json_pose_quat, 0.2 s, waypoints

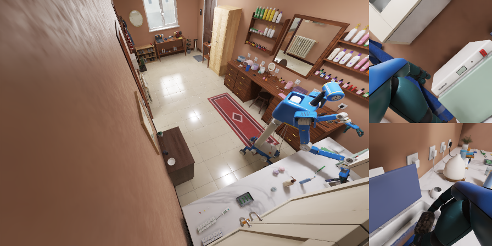R 667 -429 135, 55 -17 -82, -30 -95 0, 30, tips 14 15 125, 15 75 125, 6 45 63. L 552 119 287, 51 -18 -84, -79 29 -54, 96, tips 15 12 123, 21 -106 124, 4 -106 125. Base. Camera -155 -1753 1570, -49 40 -77, 69 72 -6
{"right": {"position": [0.667, -0.429, 0.135], "rotation": [0.044, 0.943, -0.144, 0.297], "gripper": 0.030, "thumb": [0.014, 0.015, 0.125], "index": [0.015, 0.075, 0.125], "middle": [0.006, 0.045, 0.063]}, "left": {"position": [0.552, 0.119, 0.287], "rotation": [0.163, -0.551, 0.785, -0.232], "gripper": 0.096, "thumb": [0.015, 0.012, 0.123], "index": [0.021, -0.106, 0.124], "middle": [0.004, -0.106, 0.125]}, "base": [0.000, 0.000, 0.000]}

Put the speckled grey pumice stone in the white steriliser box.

{"right": {"position": [0.681, -0.447, 0.123], "rotation": [0.054, 0.937, -0.179, 0.296], "gripper": 0.015, "thumb": [0.015, 0.029, 0.123], "index": [0.016, 0.061, 0.122], "middle": [0.007, 0.045, 0.063]}, "left": {"thumb": [0.015, 0.013, 0.123], "middle": [0.004, -0.107, 0.125]}}
